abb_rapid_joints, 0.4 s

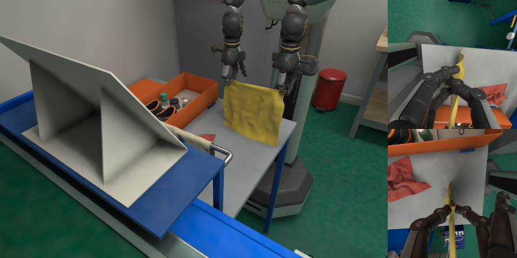R joints 104 25 -113 119 -69 3 2, 431 -96 210, 0 0 -100, -100 1 0, 0, tips 0 -10 143, 23 89 140, 0 8 145, -23 85 143. L joints 108 29 -114 122 -69 5 1, 426 116 229, 0 0 -100, 100 1 0, 0, tips 0 -4 141, 23 5 144, 0 -17 152, -23 4 145. Torso joints 887. Base. Camera 1274 372 711, -62 -49 -61, -59 80 -5
T_ROB_R: MoveAbsJ [104.1,25.4,-113.0,118.6,-69.4,3.1,1.6], vmax, fine, tool0;
T_ROB_R: g_MoveTo 0.5;
T_ROB_R: Set_thumb [0.0,-10.1,143.5];
T_ROB_R: Set_index [23.0,88.9,140.1];
T_ROB_R: Set_middle [0.0,8.1,144.7];
T_ROB_R: Set_ring [-23.0,84.6,142.8];
T_ROB_L: MoveAbsJ [107.8,29.2,-113.6,122.4,-69.4,4.9,1.4], vmax, fine, tool0;
T_ROB_L: g_MoveTo 0.0;
T_ROB_L: Set_thumb [0.0,-4.2,141.2];
T_ROB_L: Set_index [23.0,4.8,144.4];
T_ROB_L: Set_middle [0.0,-17.3,152.1];
T_ROB_L: Set_ring [-23.0,4.1,144.8];
Set_torso [886.7];
Set_base [0.0,0.0,0.0];

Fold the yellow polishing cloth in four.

T_ROB_R: MoveAbsJ [106.4,26.6,-110.8,125.4,-71.1,4.3,7.3], vmax, fine, tool0;
T_ROB_R: g_MoveTo 0.4;
T_ROB_R: Set_thumb [0.0,-4.3,141.2];
T_ROB_R: Set_index [23.0,88.3,140.4];
T_ROB_R: Set_middle [0.0,0.0,141.4];
T_ROB_R: Set_ring [-23.0,89.2,139.6];
T_ROB_L: MoveAbsJ [110.7,30.3,-111.3,129.2,-70.7,6.9,7.4], vmax, fine, tool0;
T_ROB_L: Set_thumb [0.0,-8.5,139.2];
T_ROB_L: Set_index [23.0,5.4,143.7];
T_ROB_L: Set_middle [0.0,5.2,143.1];
T_ROB_L: Set_ring [-23.0,4.9,144.4];
Set_base [-0.1,0.0,0.0];
